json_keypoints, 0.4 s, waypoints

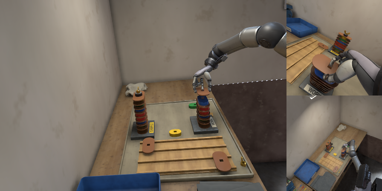R 409 -532 195, 12 43 -89, 97 -26 1, 32, tips 13 9 105, 13 69 106, 5 38 54, -8 36 48. Base. Camera 838 439 622, -15 -91 -38, -97 20 -11
{"arm": {"points": [394.1, -584.0, 302.1, 383.9, -525.2, 194.9, 434.2, -538.6, 195.3], "thumb": [13.0, 8.8, 104.8], "index": [12.8, 69.2, 105.7], "middle": [5.1, 37.8, 54.3], "ring": [-8.2, 35.7, 48.2]}, "base": [0.0, 0.0, 0.000]}

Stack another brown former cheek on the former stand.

{"arm": {"points": [394.1, -583.8, 269.1, 391.0, -526.9, 161.8, 427.1, -536.6, 162.2], "thumb": [13.4, 16.5, 104.5], "index": [13.4, 61.6, 105.4], "middle": [5.1, 37.8, 54.2], "ring": [-8.2, 34.8, 49.0]}, "base": [0.0, -0.3, 0.000]}
